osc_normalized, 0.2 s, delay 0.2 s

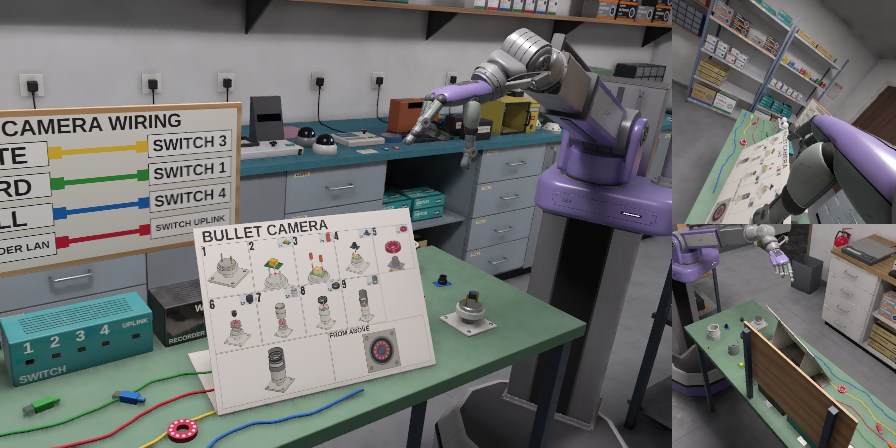R 795 -154 383, 33 -7 -94, 71 -64 30, 65, tips 15 -10 122, 16 103 119, 6 37 90, -9 32 81, -20 33 74. Base. Camera 1721 191 604, -82 -46 -35, -51 86 8

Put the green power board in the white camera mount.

[-0.044, -0.137, -0.089, -0.092, 0.018, 0.220, -0.04, 0.001, 0.044, 0.000, -0.001, -0.043, 0.010, 0.000, 0.000, 0.000, 0.000, 0.000, 0.000, 0.000, 0.000, 0.000, 0.000, 0.000, 0.000]
